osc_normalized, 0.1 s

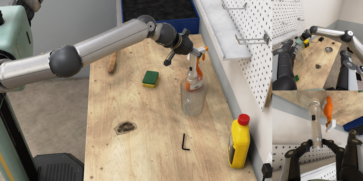R 816 -114 319, 56 46 -69, -62 78 2, 21, tips 0 -22 144, 23 89 140, 0 17 146, -23 89 140. L 437 -6 596, 52 -80 -29, -84 -54 -3, 126, tips 0 76 145, 23 -74 147, 0 -74 147, -23 -74 147. Camera 562 -1205 1113, 1 75 -67, 100 -6 -5

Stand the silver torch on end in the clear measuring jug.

[0.013, 0.007, -0.029, 0.000, 0.000, 0.000, 0.90, 0.000, 0.000, 0.000, 0.000, 0.000, 0.000, 0.000, 0.000, 0.000, 0.000, 0.000, 0.000, 0.000, 0.000, 0.000, 0.000, 0.000, 0.000, -1.00, 0.000, 0.000, 0.000, 0.000, 0.000, 0.000, 0.000, 0.000, 0.000, 0.000, 0.000, 0.000]
